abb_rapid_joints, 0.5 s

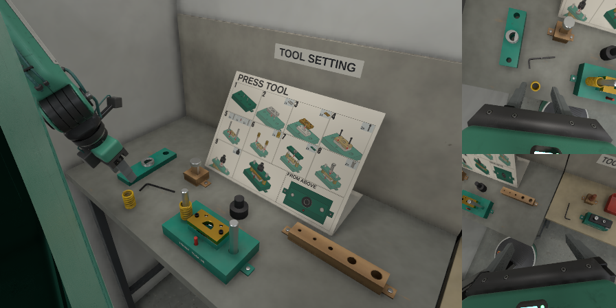R joints 25 36 -31 135 -130 101 11, 453 -153 300, 29 31 -91, 73 -69 0, 110. L joints 7 101 -76 126 2 -31 -73, 261 525 116, 35 10 -93, 30 -95 1, 52. Torso joints 864. Base. Camera 150 -91 555, 47 68 -56, 82 -57 0
T_ROB_R: MoveAbsJ [24.9,36.1,-30.6,135.1,-130.0,101.2,11.4], vmax, fine, tool0;
T_ROB_R: g_MoveTo 110.0;
T_ROB_L: MoveAbsJ [7.4,101.0,-75.7,126.5,2.1,-31.4,-72.5], vmax, fine, tool0;
T_ROB_L: g_MoveTo 52.0;
Set_torso [864.0];
Set_base [0.0,0.0,0.0];

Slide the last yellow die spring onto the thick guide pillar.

T_ROB_R: MoveAbsJ [24.8,36.2,-30.6,135.1,-130.0,101.1,11.4], vmax, fine, tool0;
T_ROB_L: MoveAbsJ [6.6,96.5,-76.5,121.8,-0.7,-30.9,-72.1], vmax, fine, tool0;
Set_base [0.0,0.1,0.0];
